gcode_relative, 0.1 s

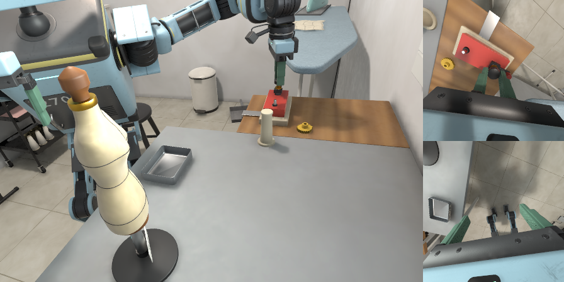R 498 5 192, 0 0 -100, 0 -100 0, 110. L 302 633 95, 0 2 -100, -97 24 1, 25. Base. Camera 1003 292 410, -82 14 -56, 23 97 -10

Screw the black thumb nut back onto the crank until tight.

T2 G91 G1 X0.0 Y0.0 Z0.0 A0.0 B-0.1 C-11.1 S14.6
